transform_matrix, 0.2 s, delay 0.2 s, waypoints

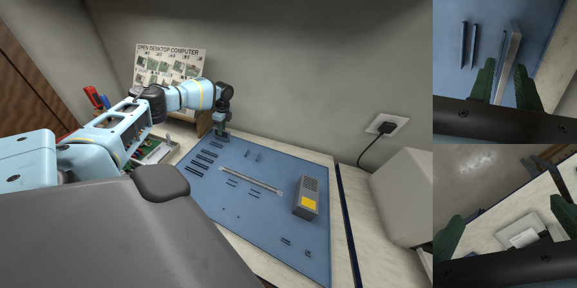R 331 -374 400, 0 0 -100, 0 100 0, 110. L 599 502 64, 0 0 -100, 94 33 0, 26. Base. Head 49 41. Camera 180 63 509, 49 56 -66, 75 -66 0
right matrix: -1.000 0.000 0.002 0.331 0.000 1.000 0.001 -0.374 -0.002 0.001 -1.000 0.400; gripper: 0.110
left matrix: -0.333 0.943 -0.003 0.599 0.943 0.333 0.002 0.502 0.003 -0.003 -1.000 0.064; gripper: 0.026
base: 0.000 0.000 0.000
head: 0.851 0.721

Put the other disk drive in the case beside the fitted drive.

right matrix: -1.000 0.000 0.000 0.331 0.000 1.000 0.000 -0.374 0.000 0.000 -1.000 0.400
left matrix: -0.333 0.943 -0.002 0.599 0.943 0.333 0.002 0.501 0.002 -0.002 -1.000 0.065; gripper: 0.000
head: 0.850 0.721
